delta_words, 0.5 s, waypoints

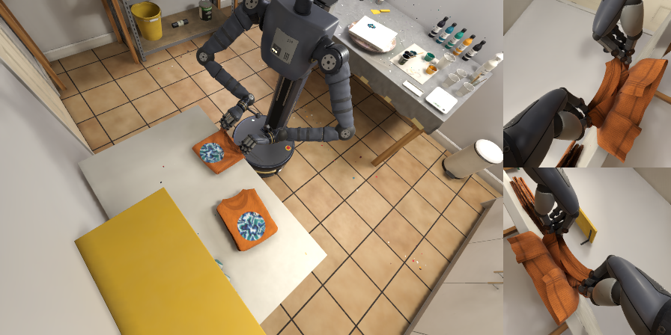R -4 1001 728, -62 55 -55, -5 -74 -67, 0, tips 13 48 123, 22 47 124, 1 53 126, -13 47 122, -28 49 109. L 91 1003 603, -62 55 -56, 68 74 -3, 0, tips 15 -52 119, 22 -60 126, 2 -52 124, -12 -49 122, -28 -51 110. Base. Camera 1040, 12 89 45, 99 -13 0

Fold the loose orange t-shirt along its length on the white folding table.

R left 16 up 32 near 16 tipaway 4 tipright 5t508532480i496482491m504487493r500500500l500500500 L left 15 up 31 near 15 tipaway 4 tipright 5t505479487i497525489m502508496r500499500l500500500 B500500500
